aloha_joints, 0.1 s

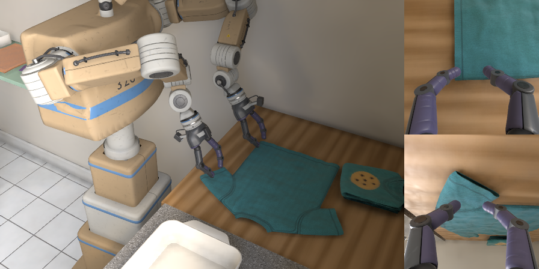R joints 110 -14 -122 109 -68 -17 129, 390 -62 938, 50 -6 -86, 11 99 -1, 34, tips 0 -25 146, 0 25 147. L joints 106 11 -125 111 -55 -32 -90, 465 136 937, 57 -6 -82, -11 -99 0, 34, tips 0 26 146, 0 -25 147. Torso joints 541. Base. Camera 738 -915 1720, -34 74 -58, 91 42 0
[1.844, 0.200, -2.181, 1.941, -0.964, -0.562, -1.578, 0.27, 0.000, 0.026, 0.146, 0.000, -0.025, 0.147, 1.923, -0.248, -2.128, 1.905, -1.195, -0.303, 2.244, 0.27, 0.000, -0.025, 0.146, 0.000, 0.025, 0.147, 0.541, 0.000, 0.000, 0.000]

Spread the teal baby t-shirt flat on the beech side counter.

[1.824, 0.197, -2.189, 1.931, -0.952, -0.578, -1.587, 0.27, 0.000, 0.026, 0.146, 0.000, -0.025, 0.146, 1.900, -0.254, -2.143, 1.889, -1.187, -0.321, 2.238, 0.27, 0.000, -0.025, 0.146, 0.000, 0.026, 0.147, 0.541, 0.000, 0.000, 0.000]
